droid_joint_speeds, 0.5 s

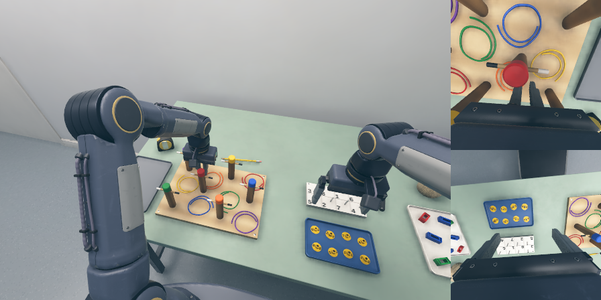R joints -16 12 -4 107 -20 66 20, 399 -198 1009, 0 0 -100, 0 100 0, 110. L joints -2 41 -5 90 -22 52 15, 519 226 867, 0 0 -100, -4 100 0, 14. Torso joints 490. Base. Head 14 46. Camera 51 19 1505, 67 17 -72, 24 -97 0

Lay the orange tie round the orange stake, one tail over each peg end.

[0.00, 0.00, 0.00, 0.00, 0.00, 0.00, 0.00, 0.00, 0.04, 0.14, -0.02, 0.02, -0.03, -0.17, -0.01, 0.87, 0.000, 0.000, 0.000, 0.000, 0.00, 0.00]
